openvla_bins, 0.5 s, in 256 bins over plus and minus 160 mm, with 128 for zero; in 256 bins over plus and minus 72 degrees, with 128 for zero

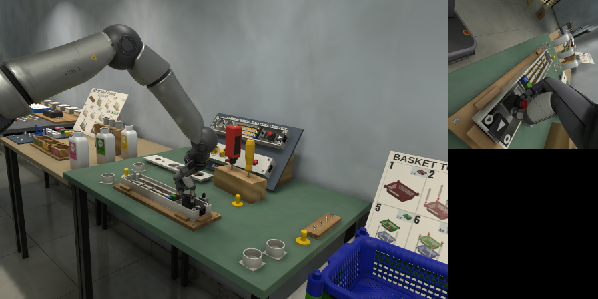R -104 140 937, 16 95 28, -75 -7 65, 10, tips 13 24 104, 13 55 105, 6 38 53, -8 36 47. Base. Camera 433, 5 -96 -26

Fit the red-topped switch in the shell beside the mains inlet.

128 133 128 140 128 130 0 128 128 128 128 128 128 128 128 128 128 128 128 128 128 128
